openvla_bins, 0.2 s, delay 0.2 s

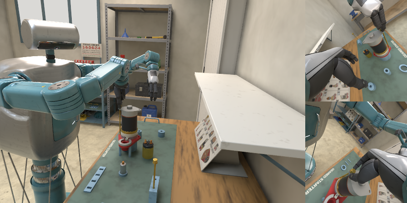R -155 14 916, -5 96 29, 1 -29 96, 7, tips 15 31 124, 15 63 125, 6 43 74. L -6 -30 1036, -4 95 29, -19 -30 94, 71, tips 16 -4 124, 24 -90 125, 7 -90 125. Base. Camera 1327, 4 -95 -30

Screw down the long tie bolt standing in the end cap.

129 128 128 126 154 136 0 129 131 127 129 125 127 128 128 126 128 128 128 128 128 128 189 128 128 128 128 128 128 128 128 128 128 128 128
